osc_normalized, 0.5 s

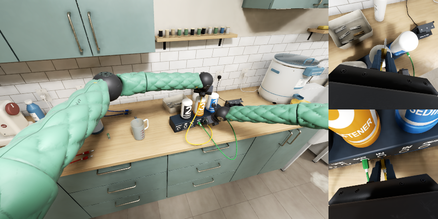R 933 -224 43, 49 26 -83, 46 -89 0, 15. L 991 -167 241, 59 -12 -80, -21 -98 0, 13. Base. Head 6 38. Camera 145 5 755, 79 8 -61, 10 -99 0

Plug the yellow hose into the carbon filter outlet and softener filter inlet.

[0.065, 0.034, 0.000, -0.003, -0.010, -0.004, 1.00, 0.002, 0.001, -0.001, 0.000, 0.000, 0.000, 1.00, 0.000, 0.000, 0.000, 0.000, 0.000]
